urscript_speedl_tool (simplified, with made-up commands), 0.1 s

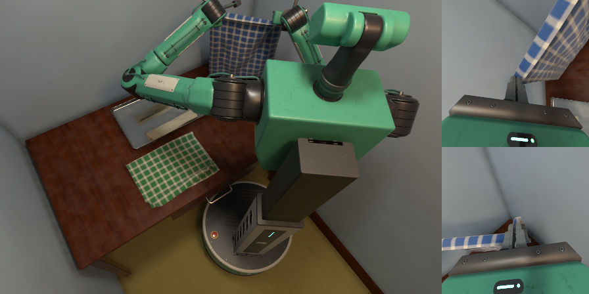R 325 730 1051, 3 57 82, 100 1 -5, 4. L 41 734 1063, 7 58 82, 22 79 -57, 2. Base. Camera 1996, 8 87 49, 100 -9 0

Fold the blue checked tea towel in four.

right: speedl(in_tool([0.000, 0.000, 0.000, 0.00, 0.00, 0.00]), a=5)
right: rq_move(255)
left: speedl(in_tool([0.000, 0.000, 0.000, 0.00, 0.00, 0.00]), a=5)
left: rq_move(255)
set_base([0.000, 0.000, 0.00])
